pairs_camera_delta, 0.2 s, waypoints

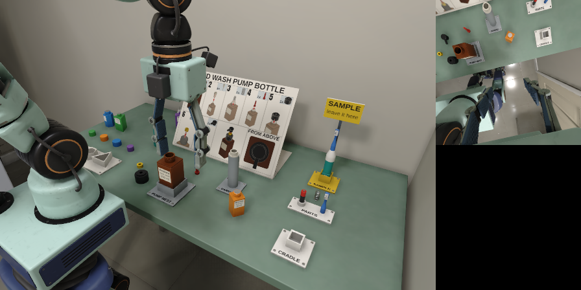R -74 13 550, 0 86 50, 86 25 -44, 80. Base. Camera 563, 0 -86 -51

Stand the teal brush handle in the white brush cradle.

position x=-33 y=-32 z=+92 rotation rx=+0.6 ry=+1.5 rz=+1.2 grip=-32 | base forward=-1 left=+0 turn_left=+0.0
